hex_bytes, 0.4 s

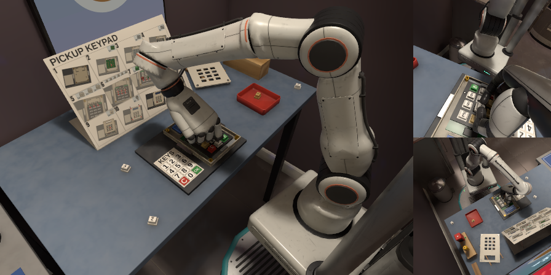R 1 639 621, 9 96 27, 70 13 -70, 1, tips 24 51 154, 26 81 158, 9 64 89, -15 61 80, -31 59 72. Base. Camera 1542, 1 73 69, 100 -1 0

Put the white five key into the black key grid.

7E381B82076F75D7F0FF8800800800800800800800800800800800800800800800800800800
